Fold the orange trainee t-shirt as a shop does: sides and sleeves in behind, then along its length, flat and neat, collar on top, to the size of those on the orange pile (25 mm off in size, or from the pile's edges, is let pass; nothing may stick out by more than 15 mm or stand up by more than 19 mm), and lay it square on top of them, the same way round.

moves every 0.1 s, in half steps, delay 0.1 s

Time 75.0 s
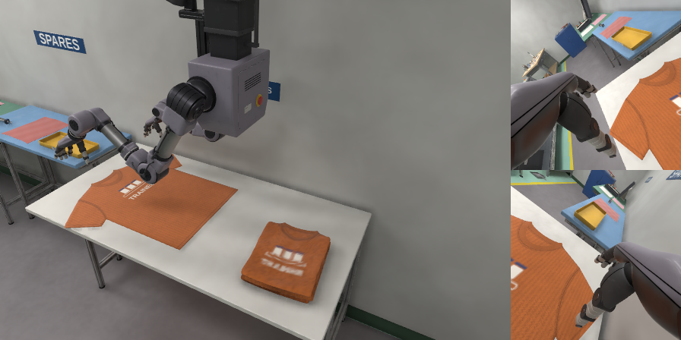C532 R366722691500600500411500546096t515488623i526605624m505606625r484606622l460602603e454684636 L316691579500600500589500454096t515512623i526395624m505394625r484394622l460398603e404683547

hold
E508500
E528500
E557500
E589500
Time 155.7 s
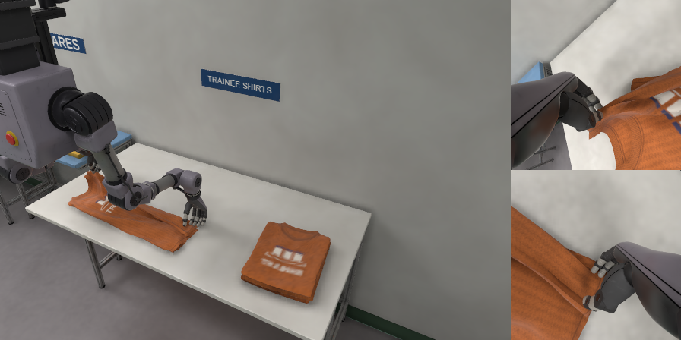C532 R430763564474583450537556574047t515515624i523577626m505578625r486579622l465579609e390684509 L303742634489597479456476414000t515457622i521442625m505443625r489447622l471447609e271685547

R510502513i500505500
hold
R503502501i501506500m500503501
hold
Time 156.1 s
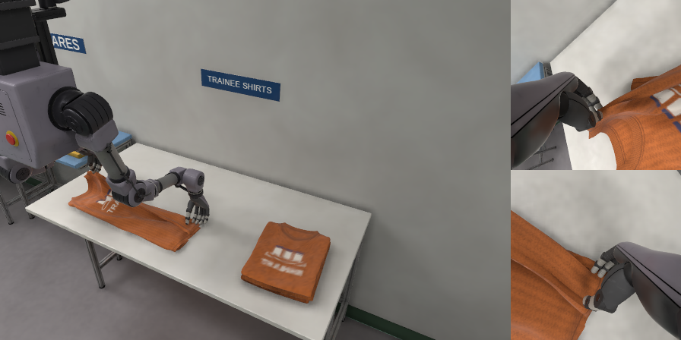C532 R431763567474583450537556574047t515515624i523577625m505577625r486579622l465579609e392683511 L303742634489597479456476414000t515457622i521442625m505443625r489447622l471447609e271685547

hold
Rm500503500
Ri501506500
R500500500l500499500
R499496498
R500492496499500498500
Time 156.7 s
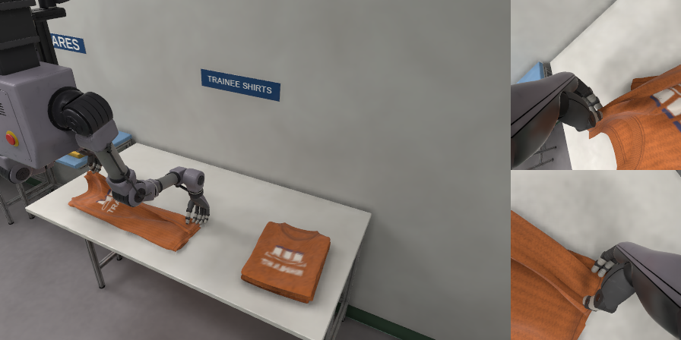C532 R431763567474583450538556574050t515515624i523580625m505580625r486579622l465578609e392683511 L303742634489597478456476414000t515457622i521442625m505443625r489447622l471447609e271685547

R500488496501500497500i500503500m500500501
R499486498506500495500i500499500m500498500
R502484504515500493500i500496500
R502486505518500492500i500495500
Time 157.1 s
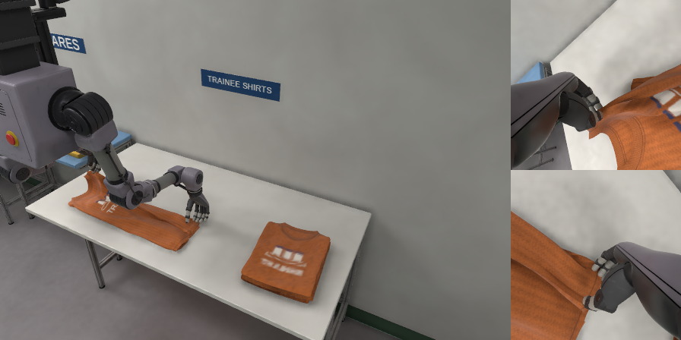C532 R432760567477586455539551576050t515515624i524581625m505579626r486579622l465578609e389684507 L303742634489597478456476414000t515457622i521442625m505443625r489447622l471447609e271685547

R506490508523500488500
R507494510525500487500
R505500511527500488500
R506506508527500488500
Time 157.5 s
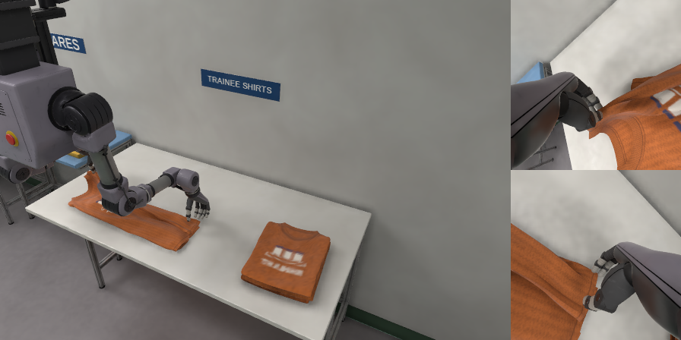C532 R433759570486595471543532584048t515515624i523578625m505578626r486579622l465578609e385686499 L303742634489597478456476414000t515457622i521442625m505443625r489447622l471447609e271685547

R504510505527500486500
R501512502525500487500
R497516499520500491500
R499518498516500493500
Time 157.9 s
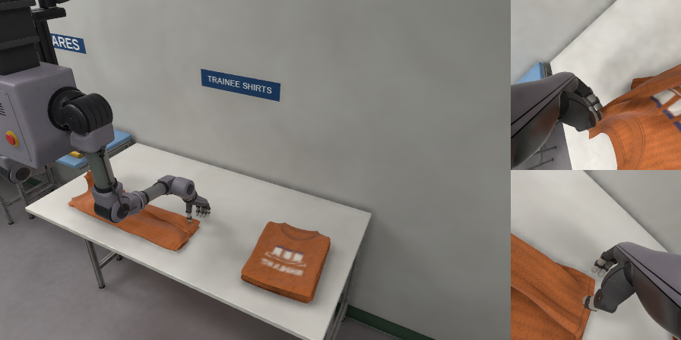C532 R434761571494599488545513588048t515515624i523578625m505578626r486579622l465578609e381687492 L302742634489597478456476414000t515457622i521442625m505443625r489447622l471447609e271685547

R502516499
R500514500
R500512500
R500510500
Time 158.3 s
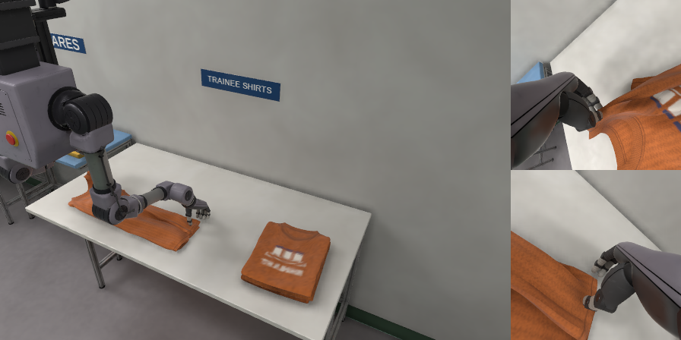C532 R434765571496600492546509589048t515515624i523578625m505578626r486579622l465578609e381687492 L303742634489597479456476414000t515457622i521442625m505443625r489447622l471447609e271685547

R500506500
hold
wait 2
R500502500
R498506501
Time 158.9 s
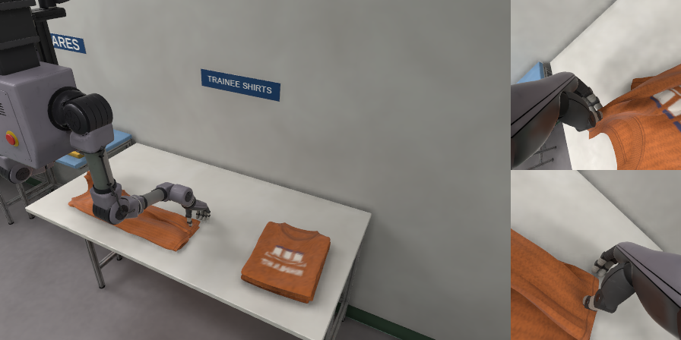C532 R434765571496600492546509589048t515515624i523578625m505578626r486579622l465578609e382687492 L303742634489597478456476414000t515457622i521442625m505443625r489447622l471447609e271685547

R496510502
R496512502
R498512501
hold
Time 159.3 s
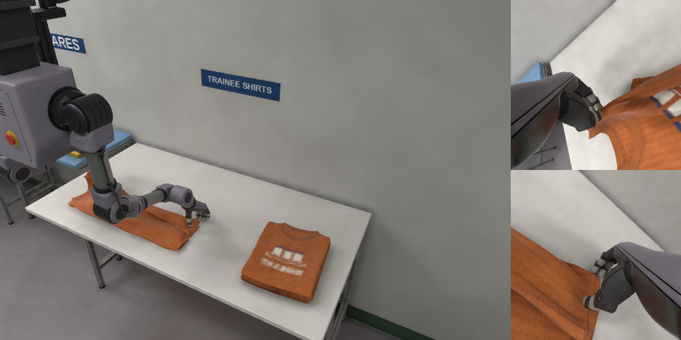C532 R434767572497600493546508589046t515515624i523576625m505577625r486579622l465578609e382687493 L303742634489597479456476414000t515457622i521442625m505443625r489447622l471447609e271685547

Rt500501500
R497508497i500503501
R497506497i500504501
Rm500503501
Rt501501500i500505501
hold
R497506497i501506500
Ri501506500
hold
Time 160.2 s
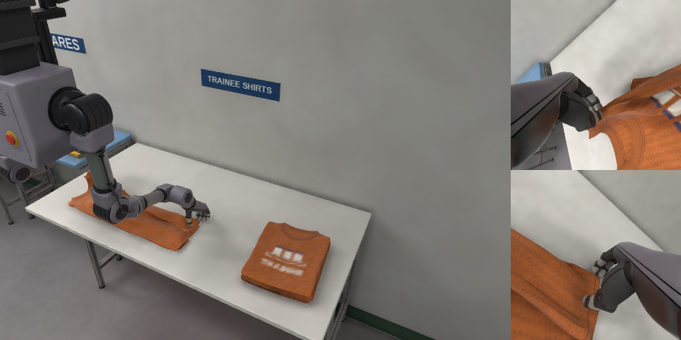C532 R434767571497600493546508589047t515516624i523577625m505578625r486579622l465578609e382687493 L303742634489597478456476414000t515457622i521442625m505443625r489447622l471447609e271685547

hold
Rt500501500i500502500m500500501r500499500
Rt500503500i500500501m500499500r500496500l501497500
Rt500513498i500494499m500497499r501494500l501495500
Rt501522496i499488499m500494499l501495500
Rt502526493i499485497m500492498r500496500l501496500
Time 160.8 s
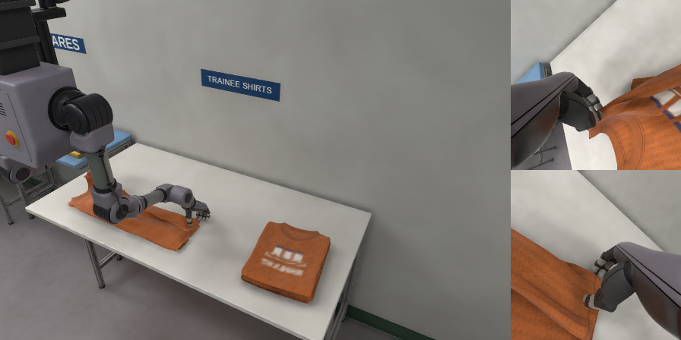C532 R434767572497600493546508589038t515523624i523576625m505576625r487574622l466575609e382687493 L303742634489597479456476414000t515457622i521442625m505443625r489447622l471447609e271685547

Rt502519495i499487498m500492499r500495500l501496500
Rt500507498i500494499m500494499r501494500l501494500
R500504500t499496503i500499501m500497501r501493500l501494500
Rt499492504i500501501m500498501r501494500l501494500
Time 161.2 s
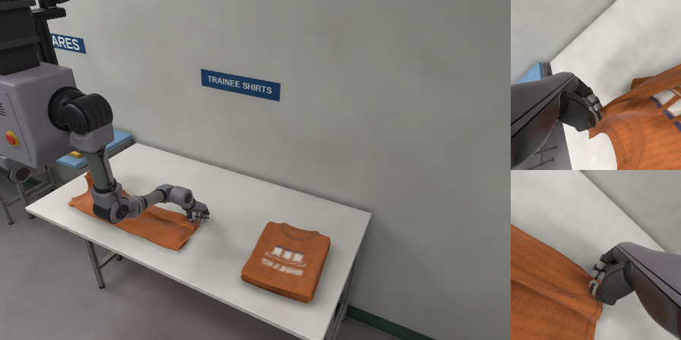C532 R434768571496600492546509589007t517543619i522562623m505567623r487568622l467569610e382687493 L303742634489597478456476414000t515457622i521442625m505443625r489447622l471447609e271685547

R499504498t499491503i500503501l501496500
R498506496t499493502i500503501r500497500l501496500
Rt499488503i500505502m500502502r500503500l499503500
Rt499484503i501510502m500507502r499508500l498508500
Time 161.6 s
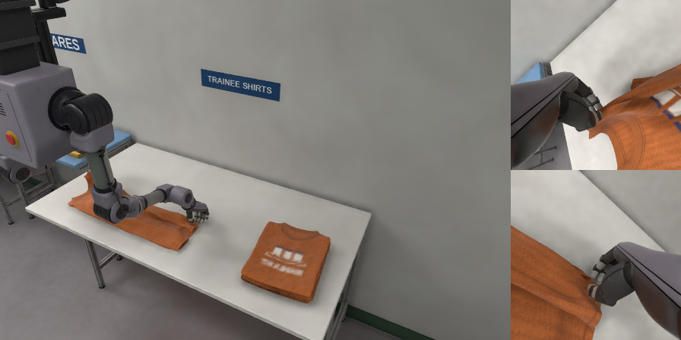C532 R434767572496600492546508589014t516535622i522562624m505565624r488563622l469563610e382687493 L303742634489597479456476414000t515457622i521442625m505443625r489447622l471447609e271685547

R499500498500500500500t499480502i501514502m500511501r499509500l498510500
Rt499483501i501515502m500512501r499507500
Rt500488500i501512501m500509501
Rm500503501r500502500
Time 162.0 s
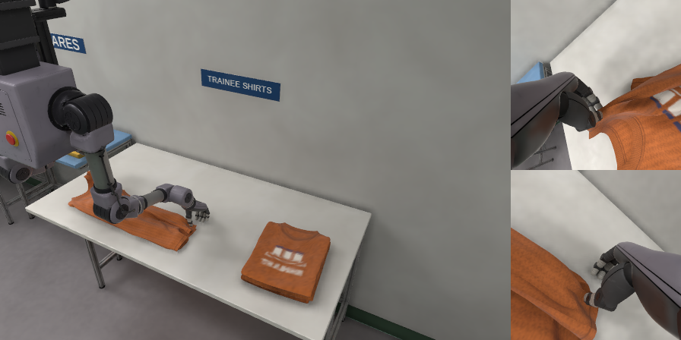C532 R434767572496600493546508589043t514516625i523572625m505575625r487572622l466573610e382687493 L303742634489597478456476414000t515457622i521442625m505443625r489447622l471447609e271685547

Rt500501500l500501500
Rt500506500m500500501
Rt500508500m500499500
Ri500503500
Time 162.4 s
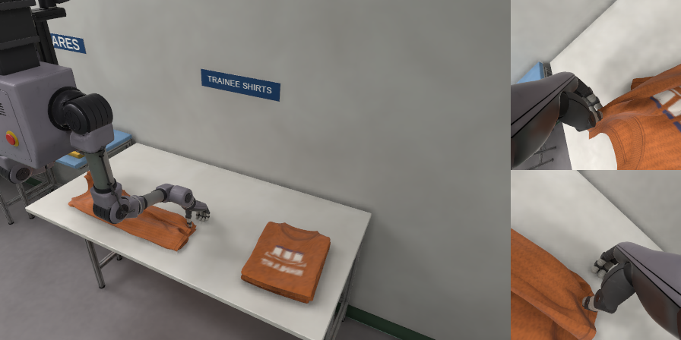C532 R434767572497600493546508589046t515516625i523577626m505576626r487573622l466574610e382687493 L303742634489597478456476414000t515457622i521442625m505443625r489447622l471447609e271685547

Rm500499500
Ri500501501m500499500
Ri500500501
Rt500501500i500501500m500498500
Ri500499500m500499500r500499500l500499500
Rt501506499i500496499m500498499r500496500l501496500
Rt501516497i499490499m500496499r500495500l501495500
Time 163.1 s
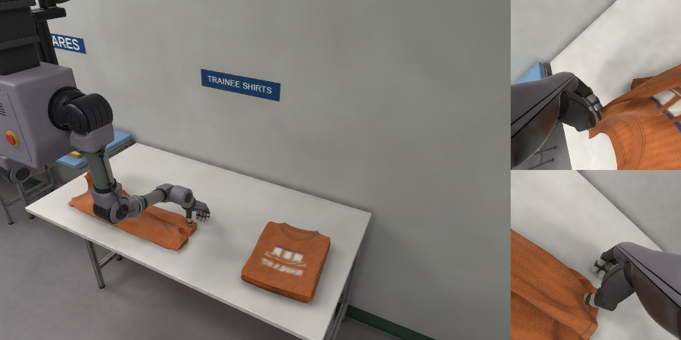C532 R434767572497600493546508589040t515520625i523576626m505573626r487573622l466574610e382687493 L303742634489597479456476414000t515457622i521442625m505443625r489447622l471447609e271685547

Rt502526493i499485497m500493498
Rt502527491i499484496m500492498r500497500l501497500
R500504500t501515495i499490498m500493499r500496500l501496500
R501502502t500498501i500498500m500497500r500495500l501495500
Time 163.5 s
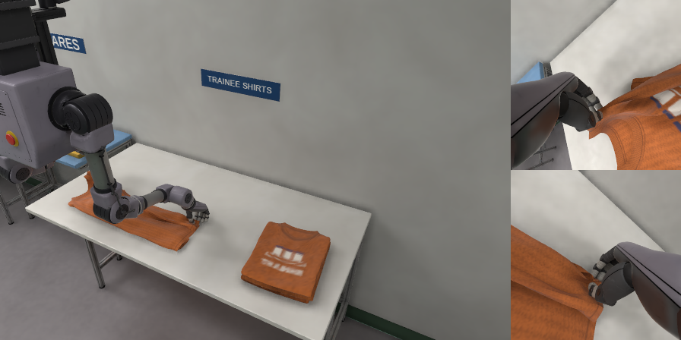C532 R434768571496600492546508589003t517546618i522562623m505566623r487568622l467568610e382687493 L303742633489597478456476414000t515457622i521442625m505443625r489447622l471447609e271685547

R500502500t499492504i500501501m500499501r500495500l501495500
R499504498t499491504r500496500l501496500
R499506498t499492503i500502501m500500501r500497500
Rt499494502i500503501r500498500l500498500
